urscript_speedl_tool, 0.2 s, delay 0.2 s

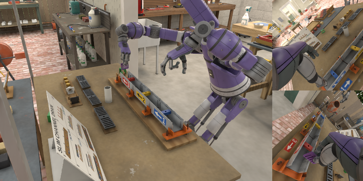R -80 541 1405, -18 98 -8, 38 0 -93, 1, tips 15 38 124, 23 54 125, 7 54 125, -10 43 55. L 176 410 951, 0 100 0, 99 0 10, 78, tips 15 0 124, 24 -93 125, 6 -93 125, -10 -40 66. Base. Camera 728, 0 47 88, 100 0 0

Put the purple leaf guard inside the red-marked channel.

speedl(in_tool([0.015, 0.015, 0.027, -0.02, 0.03, -0.06]), a=5) # right
rq_move(255) # right
set_thumb([0.000, 0.000, 0.000]) # right
set_index([0.000, 0.000, 0.000]) # right
set_middle([0.000, 0.000, 0.000]) # right
set_ring([0.000, 0.000, 0.000]) # right
speedl(in_tool([0.000, 0.000, 0.000, 0.00, 0.00, 0.00]), a=5) # left
rq_move(46) # left
set_thumb([0.000, 0.000, 0.000]) # left
set_index([0.000, 0.000, 0.000]) # left
set_middle([0.000, 0.000, 0.000]) # left
set_ring([0.000, 0.000, 0.000]) # left
set_base([0.000, 0.000, 0.00])
